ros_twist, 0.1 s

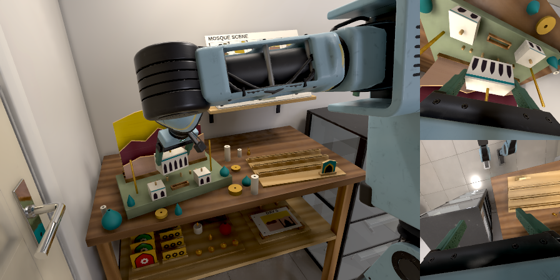R 341 -132 279, 0 0 -100, 0 100 0, 110. L 397 563 134, 46 18 -87, -34 94 1, 93. Base. Camera -337 633 513, 88 -23 -41, -28 -96 -5

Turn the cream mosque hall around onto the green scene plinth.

right_twist: {linear: {x: 0.000, y: 0.000, z: 0.000}, angular: {x: 0.00, y: 0.00, z: 0.00}}
right_gripper: {position: 0.110}
left_twist: {linear: {x: 0.003, y: -0.001, z: -0.076}, angular: {x: -0.03, y: -0.03, z: -0.52}}
left_gripper: {position: 0.083}
cmd_vel: {linear: {x: 0.000, y: 0.000}, angular: {z: 0.00}}
